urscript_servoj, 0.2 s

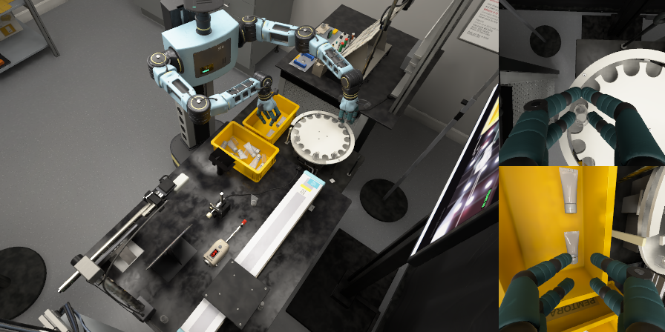R joints 85 2 -88 94 67 -88 76, 431 106 895, 30 8 -95, 91 26 31, 22, tips 19 -20 130, 19 18 130, -19 18 130, -19 -18 130. L joints 101 34 -104 45 95 -78 117, 671 363 962, 25 7 -97, 29 -96 0, 0, tips 19 6 131, 19 -7 131, -19 -15 131, -19 14 131. Torso joints 633. Base. Camera 1145 -636 2110, -39 35 -85, 60 80 5
servoj([1.4838, 0.0339, -1.5426, 1.6458, 1.1713, -1.5354, 1.3339]) # right
rq_move(205) # right
set_thumb([0.019, -0.020, 0.130]) # right
set_index([0.019, 0.018, 0.130]) # right
set_middle([-0.019, 0.018, 0.130]) # right
set_ring([-0.019, -0.018, 0.130]) # right
servoj([1.7707, 0.5996, -1.8104, 0.7794, 1.6592, -1.3603, 2.0384]) # left
rq_move(255) # left
set_thumb([0.019, 0.006, 0.131]) # left
set_index([0.019, -0.007, 0.131]) # left
set_middle([-0.019, -0.015, 0.131]) # left
set_ring([-0.019, 0.014, 0.131]) # left
set_torso([0.633])
set_base([0.000, 0.000, 0.0000])

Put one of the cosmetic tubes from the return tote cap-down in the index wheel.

servoj([1.4350, 0.1334, -1.5912, 1.7027, 1.1267, -1.4797, 1.3092]) # right
rq_move(201) # right
set_thumb([0.019, -0.019, 0.131]) # right
set_index([0.019, 0.020, 0.131]) # right
set_middle([-0.019, 0.020, 0.131]) # right
set_ring([-0.019, -0.020, 0.131]) # right
servoj([1.7555, 0.6575, -1.8048, 0.8624, 1.6548, -1.3045, 2.0711]) # left
set_thumb([0.019, 0.004, 0.130]) # left
set_index([0.019, -0.004, 0.129]) # left
set_middle([-0.019, -0.011, 0.129]) # left
set_ring([-0.019, 0.010, 0.129]) # left
set_torso([0.635])
set_base([0.000, 0.000, 0.0001])
